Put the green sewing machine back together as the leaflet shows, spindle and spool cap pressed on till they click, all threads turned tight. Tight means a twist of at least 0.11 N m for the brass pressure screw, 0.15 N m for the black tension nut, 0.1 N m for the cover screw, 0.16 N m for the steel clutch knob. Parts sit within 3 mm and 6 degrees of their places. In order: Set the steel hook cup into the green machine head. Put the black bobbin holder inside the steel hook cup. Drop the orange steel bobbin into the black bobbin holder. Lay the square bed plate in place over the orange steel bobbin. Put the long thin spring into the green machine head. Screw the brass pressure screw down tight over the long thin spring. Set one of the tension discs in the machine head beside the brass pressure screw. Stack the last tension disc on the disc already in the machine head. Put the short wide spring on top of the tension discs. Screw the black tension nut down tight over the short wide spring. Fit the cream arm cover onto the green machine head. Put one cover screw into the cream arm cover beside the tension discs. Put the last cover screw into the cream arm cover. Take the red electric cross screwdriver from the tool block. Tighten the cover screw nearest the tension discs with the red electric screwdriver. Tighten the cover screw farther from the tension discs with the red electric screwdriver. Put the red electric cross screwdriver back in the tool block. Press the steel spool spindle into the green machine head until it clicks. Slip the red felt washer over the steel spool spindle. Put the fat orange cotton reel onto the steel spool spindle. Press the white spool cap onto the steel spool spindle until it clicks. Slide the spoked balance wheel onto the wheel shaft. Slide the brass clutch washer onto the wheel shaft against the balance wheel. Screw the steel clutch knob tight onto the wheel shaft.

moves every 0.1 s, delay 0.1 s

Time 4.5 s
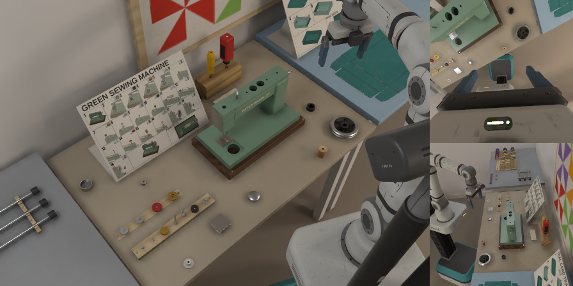C553 R595717488500600501596500529110e611653396

hold
B502500503
B508500511
B516500524
B525501540
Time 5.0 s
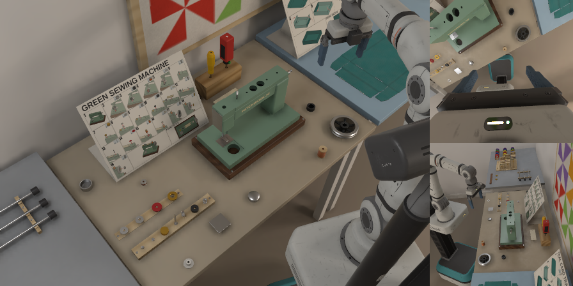C553 R593716489500600501596500529110e610653397

R498501501 B533501554
B540503568
B545504580
R499500500 B550505588
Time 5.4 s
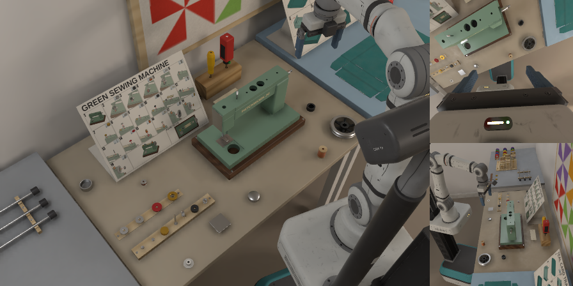C553 R575717498500600501592500539110e603653408

B553506593
B554508598
B553508597
B550510592
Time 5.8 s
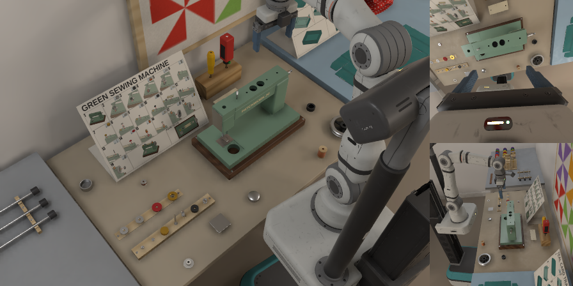C553 R542717507500600500582500557110e589653423

B546513577
B539513563
B532514549
B525517530
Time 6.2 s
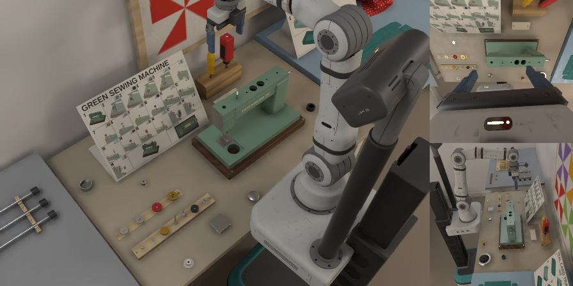C553 R510717507500600500568500573110e572653436

B516518515
R502500500 B508519503
R503499500
hold
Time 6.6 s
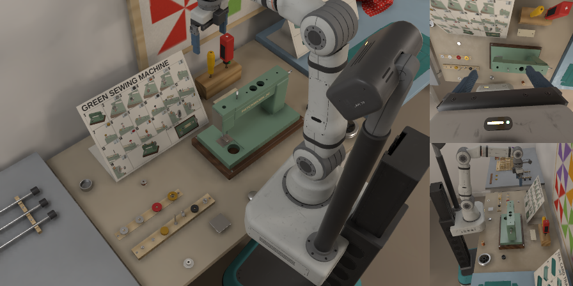C553 R501717507500600500564500577110e565653440

hold
hold
hold
hold
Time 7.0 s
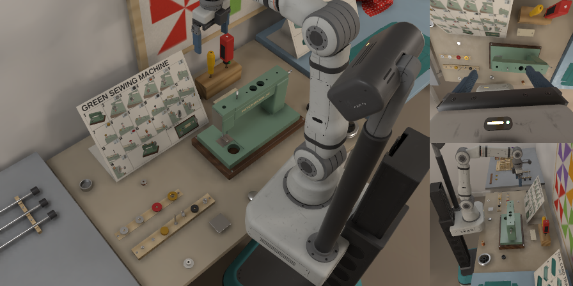C553 R502717507499600500564500576110e566653440

hold
R491504495500500500460 B500500500
R481509489501501501460
R466516480502501501460
R455521476502501502460
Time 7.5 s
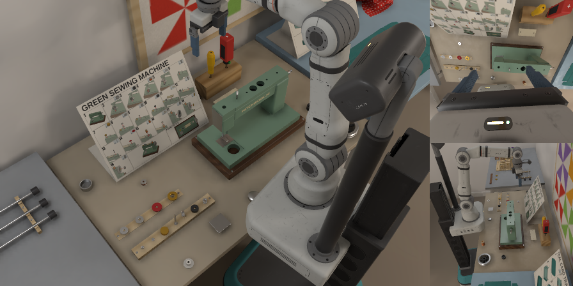C553 R499718505499600501565500576108e565653440

R448526474502501502460
R449526472502502503466
R449526472502502503500
R448527473502502503500
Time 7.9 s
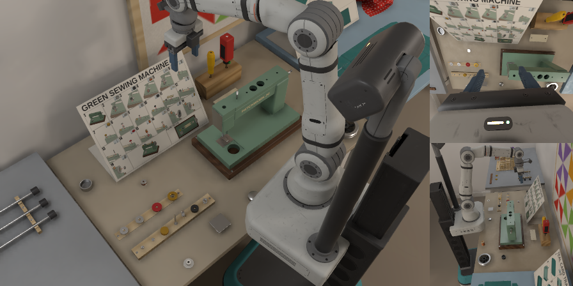C553 R479728495497600504566499575072e557654442

R449528473
R450529472502502503500
R449530473502502503500
R449530473502502503500
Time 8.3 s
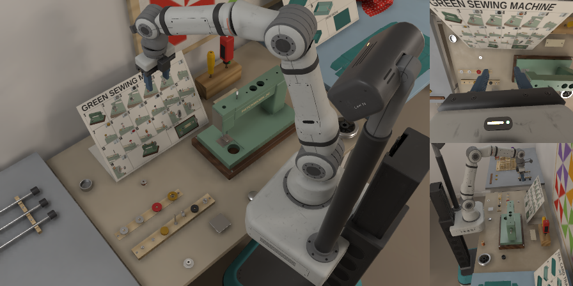C553 R459739484494600507568499573056e544658443

R449530474502501503500
R450531473502501503500
R451531474502501503500
R451532474502502502500
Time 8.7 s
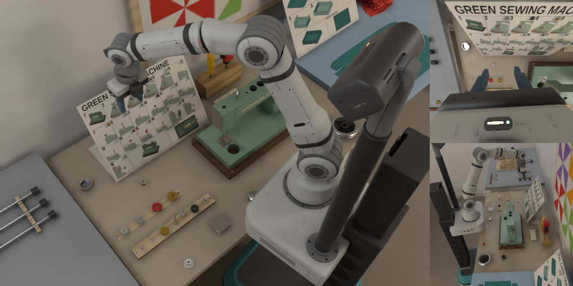C553 R438752473491599510570499571056e528665442

R450533475502502503500
R451534475502502503500
R452535477502501503500
R452537479502501503500
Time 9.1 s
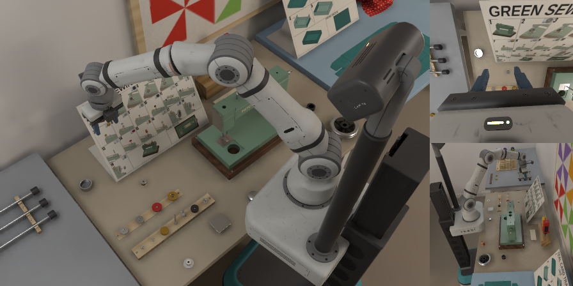C553 R418765463489599513572499570056e511677439

R453540481502502503500
R455542483502502503500
R459545488502502503500
R464548493502501503500
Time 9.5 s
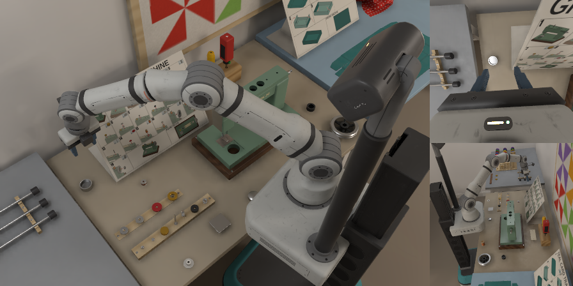C553 R400781454487598516574499568056e495695436

R471551501502501502500
R478551507502501502500
R488544511502501502500
R496533513501501502500
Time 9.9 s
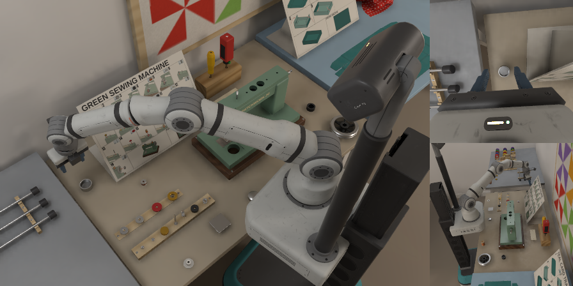C553 R387801453485597518575499566056e484715435

R500520510
R501512507
R500505504501500501500
hold
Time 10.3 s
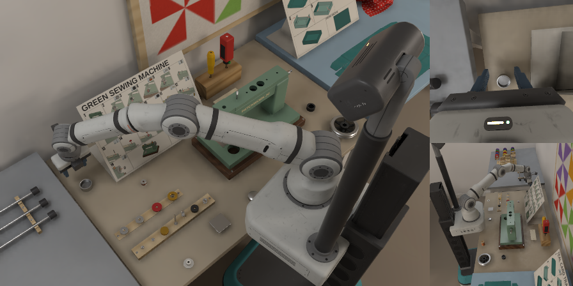C553 R386811457483597519575500566056e482721437

hold
hold
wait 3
R503503496501500501500
R507508492502500502500
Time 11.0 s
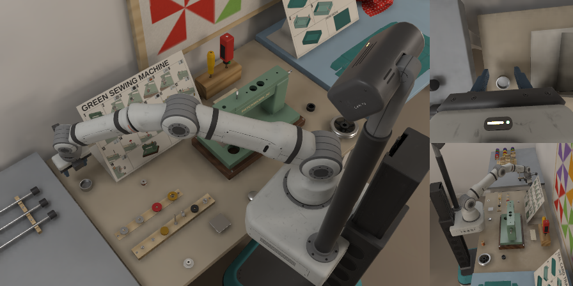C553 R386811458483596520575500566056e482721437

R511514487504500504500
R513517486505500505500
R513520486505500504500
R510519490503500503500
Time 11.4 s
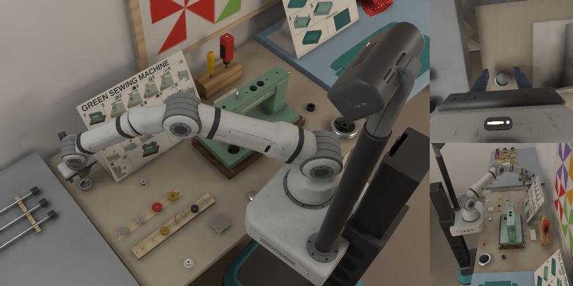C553 R390817453478594525575500566056e484716433

R506515494
R502508498501500501500
R500503500
hold
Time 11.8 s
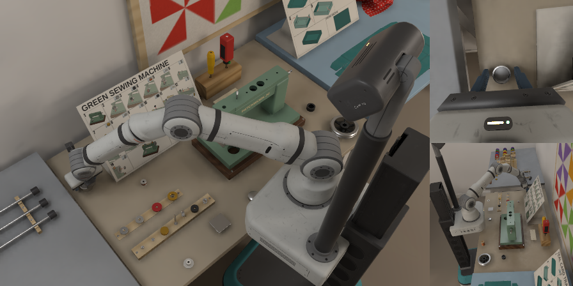C553 R392822451475593528575500566056e484716431

R500500500
hold
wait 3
R501500500500500500460
R500500500500500500460
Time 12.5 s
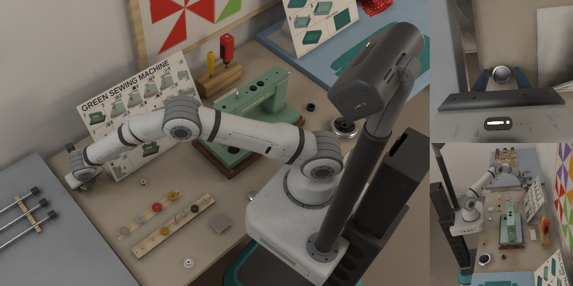C553 R392823451475593528576500566056e484716431

R500499500500500500460
R500500500500500500460
R501500500500500500490
R500500500500500500490
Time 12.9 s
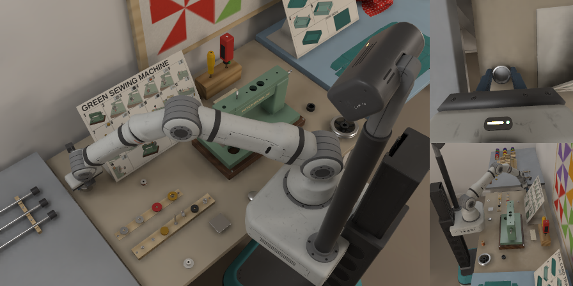C553 R393823451475593528575500566041e484716431

R500500500500500500490
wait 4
R500494500
R500487500
R496478500
R491471500
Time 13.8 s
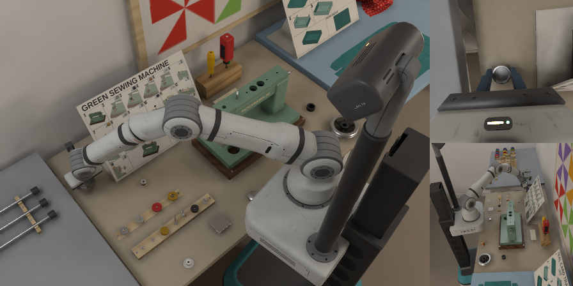C553 R392821451475593528575500566040e484715431

R484459501
R483450502
R490446505
R501448508
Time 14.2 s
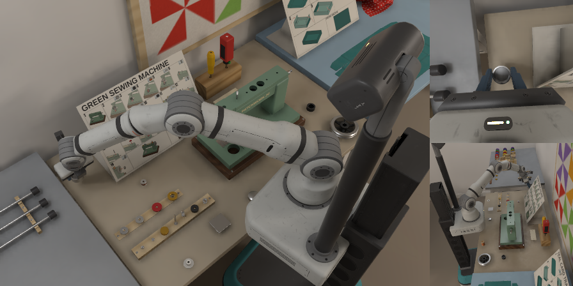C553 R387806451475593528575500566040e486711431

R517453510
R531458512
R543463513
R550467513500500499500
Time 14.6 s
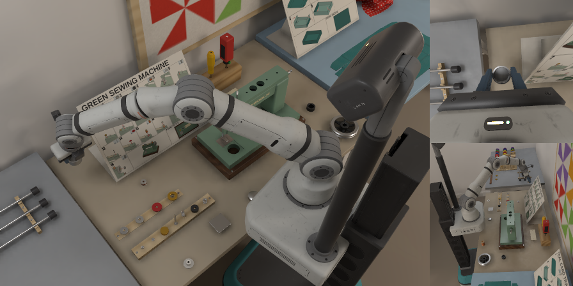C553 R393786455475593528575501566040e493697432

R556471512
R558474510
R559475507
R558474505
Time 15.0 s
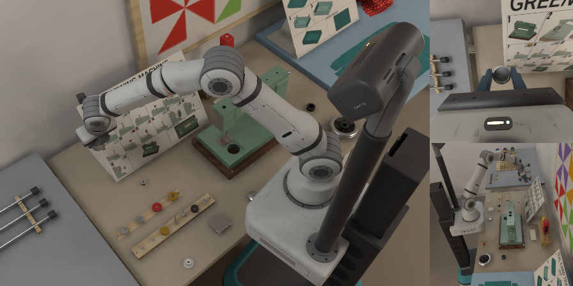C553 R414774460475593528575500566040e511677434

R557470502
R554468501
R545473500
R534480501
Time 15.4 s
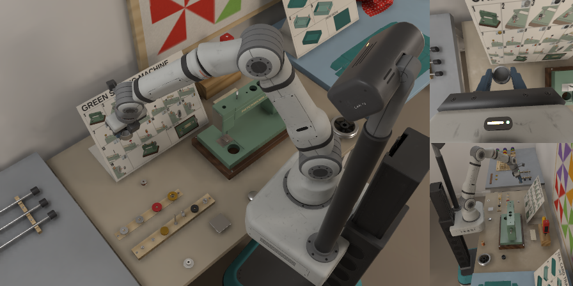C553 R437763461475593528575500566040e532662434

R521488501
R512493501
R505498501
hold
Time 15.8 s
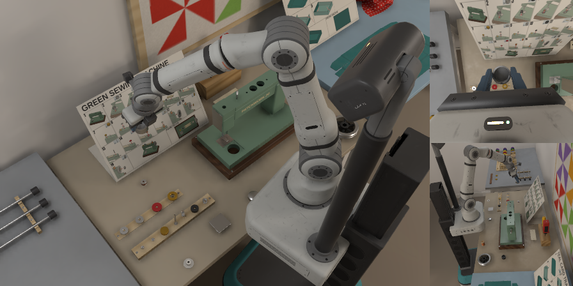C553 R448757461475593528575500566040e542658433

R500500500
hold
hold
hold
hold
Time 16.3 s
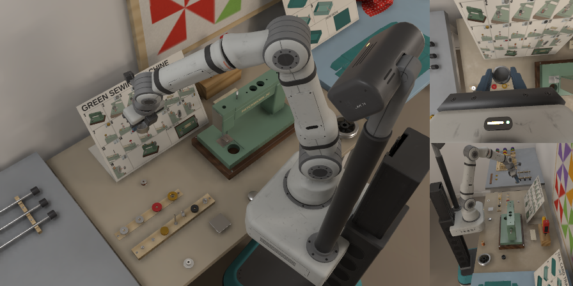C553 R448757461476593528575500566040e542658433

B497500498
B488500493
B475500484
B464501472
R502498499 B456501463
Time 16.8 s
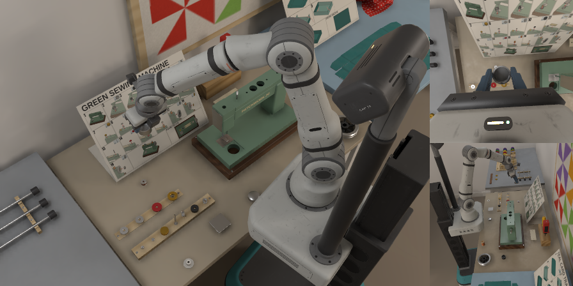C553 R451757459476593528576500565040e546658430

R501500501 B451501458
B450502455
B455501457
B465501463
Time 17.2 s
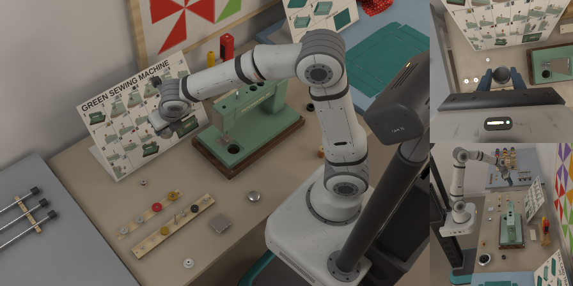C553 R469757456478593530580500560040e561658420

B477501471
hold
R499500500
hold
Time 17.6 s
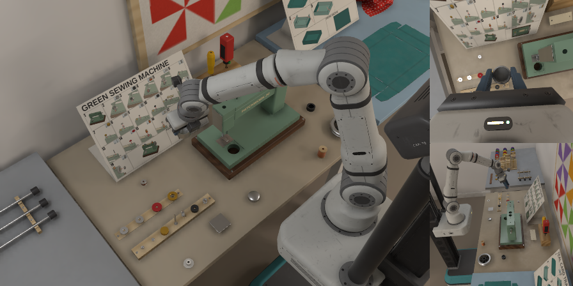C553 R480757457480593531584500555040e570658416

hold
hold
R500499499
hold
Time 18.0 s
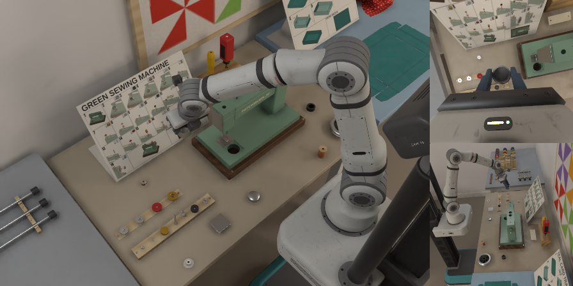C553 R480757458480593531584500554040e570658416

hold
hold
R500500500 B500500500
R500504500e500504500
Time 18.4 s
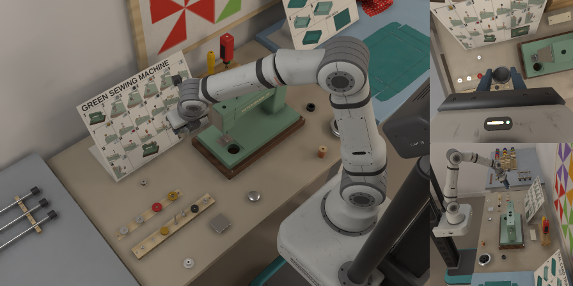C553 R480757458480593531584500554040e569658416

R500510500e500510500
R500516500e501517500
R500521500e500521500
R500526500e499523500
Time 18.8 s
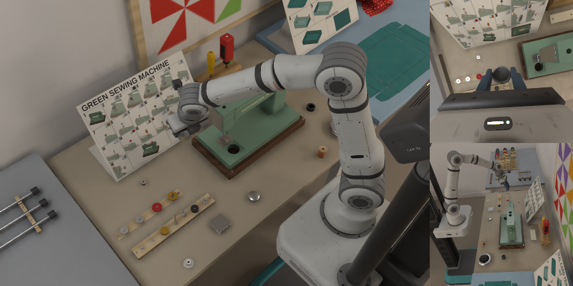C553 R480762458480593531584500554040e569661416

R501528500e498523501
R500525500e499523500
R500522500e500522500
R500521500e500522500
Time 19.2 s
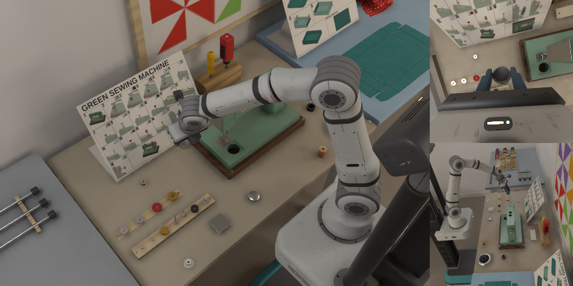C553 R480773458480593531584500554040e569671417

R501520500e501521500
R501520500e501521500
R500519500e501521500
R500521500e500522500
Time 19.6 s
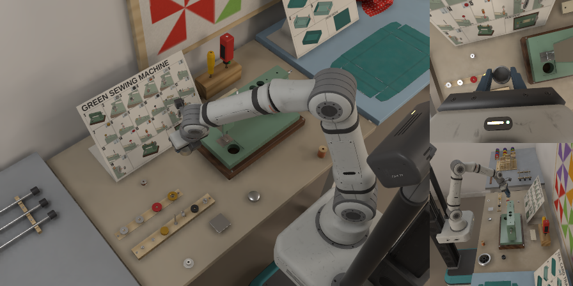C553 R480781458480593531584500554040e569679417

R500522500e500522500
R500522499e500522500
R500521499e500522500
R500521500e500522500
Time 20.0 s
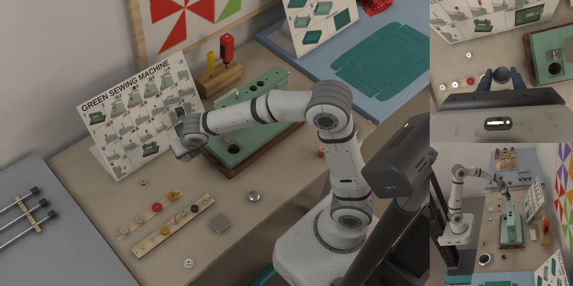C553 R480790458480593531584500554040e569688417

R501521500e501522500
R500519500e501522500
R500515500e503521499
R500509500e502514499
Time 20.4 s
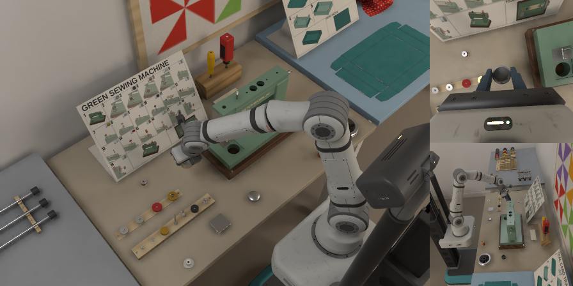C553 R480799458480593531584500554040e569697416

hold
hold
hold
hold
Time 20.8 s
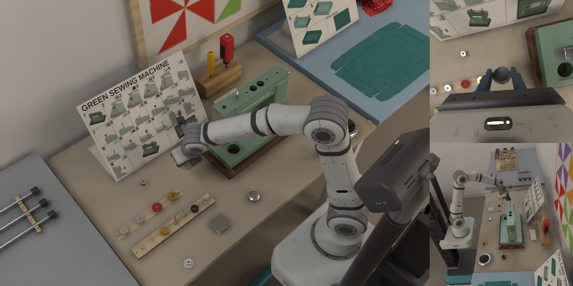C553 R480800458480593531584500554040e570701416

hold
R511500501500499500500
R524500503500498500500
R542499508500497500500
R554499514500496500500
